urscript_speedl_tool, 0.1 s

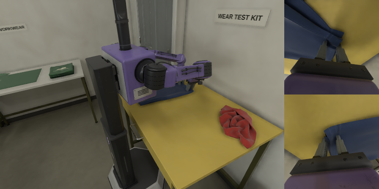R 345 644 1065, -18 97 18, -91 -9 -40, 31. L 301 642 1168, 2 97 -25, 91 8 40, 31. Base. Camera 1502, -4 53 85, 100 8 0

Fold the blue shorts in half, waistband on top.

speedl(in_tool([-0.003, 0.009, -0.008, 0.00, 0.00, 0.00]), a=5) # right
rq_move(187) # right
speedl(in_tool([0.000, 0.000, 0.000, 0.00, 0.00, 0.00]), a=5) # left
rq_move(187) # left
set_base([0.000, 0.000, 0.00])
